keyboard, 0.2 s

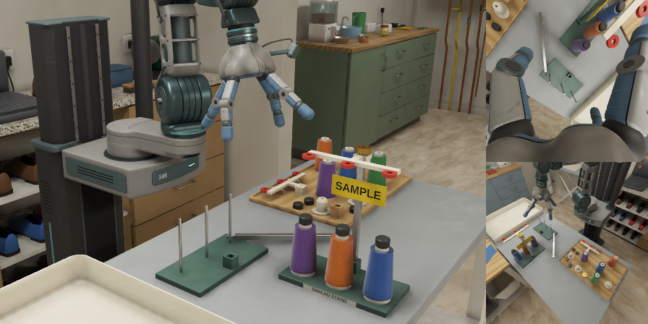R 27 305 1097, 15 97 -18, -60 -6 -80, 156, tips 0 -87 158, 124 0 138, 0 88 158, -123 0 139. Base. Camera 1398, 0 33 94, 100 -1 0

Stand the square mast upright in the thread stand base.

> d2 f22 w9 q5 j2 x19 thumb 0 5 -1 index 1 0 -1 middle 0 -5 -1
